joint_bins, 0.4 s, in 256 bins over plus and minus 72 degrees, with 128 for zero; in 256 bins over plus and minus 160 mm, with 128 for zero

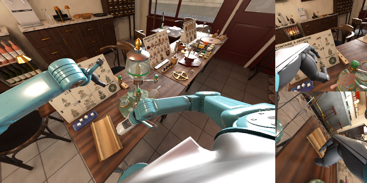R joints 46 43 -72 127 46 -54 -25, 350 -51 50, 31 4 -95, -9 100 1, 14, tips 15 26 125, 15 67 125, 6 43 74. L joints 84 18 -74 104 37 -84 109, 559 -29 249, 15 -48 -86, -94 -33 2, 25, tips 16 -19 106, 16 -74 108, 6 -44 74. Torso joints 280. Base. Camera 149 -36 573, 60 -30 -74, -45 -89 0

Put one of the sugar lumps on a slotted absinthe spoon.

132 98 126 106 108 124 131 37 128 128 128 128 128 128 128 128 128 128 128 128 128 128 128 128 67 128 128 128 128 128 128 128 128 128 128 128 128 128
